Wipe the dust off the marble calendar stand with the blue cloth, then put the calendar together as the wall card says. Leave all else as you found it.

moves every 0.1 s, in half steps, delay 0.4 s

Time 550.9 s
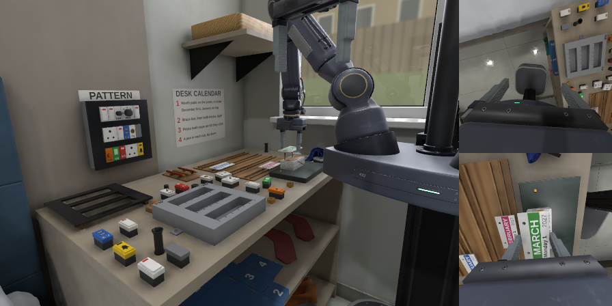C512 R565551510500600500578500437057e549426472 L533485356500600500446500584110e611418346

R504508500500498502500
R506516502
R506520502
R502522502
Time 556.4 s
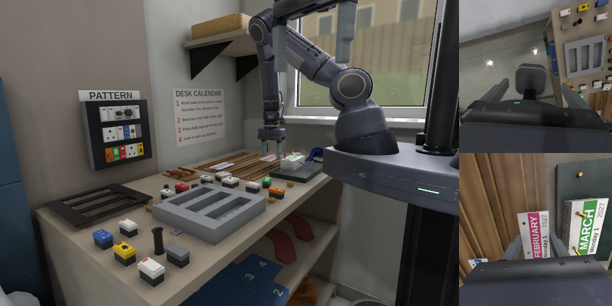C512 R547559521500600500578500437057e536438475 L533485356500600500446500584110e611418346

R546510471
R527510484
hold
R504500498
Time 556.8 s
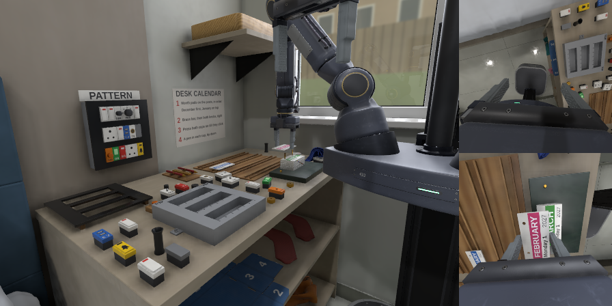C512 R561549512500600500578500437057e549425470 L534485356500600500446500584110e611418346

hold
hold
R502506502
R502516502
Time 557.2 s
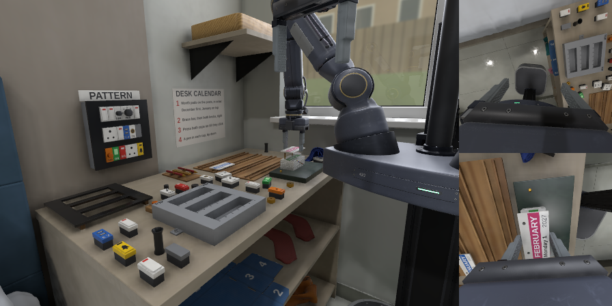C512 R567551508500600500578500437057e552424472 L533485356500600500446500584110e610418346

R502520502500498500500
R502520500
R504522500
R502526500
R502516500
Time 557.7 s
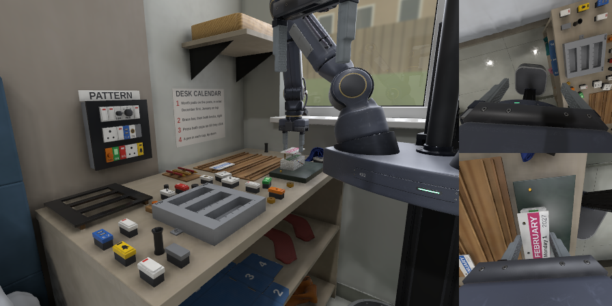C512 R567552508500600500578500437057e550426474 L533485356500600500446500584110e611418346

hold
hold
R502498500500500502515
hold
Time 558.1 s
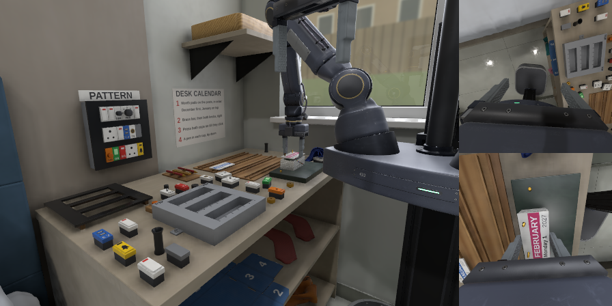C512 R567558509501600500578499438057e548430478 L533485356500600500446500584110e611418346

hold
R502500498
hold
hold
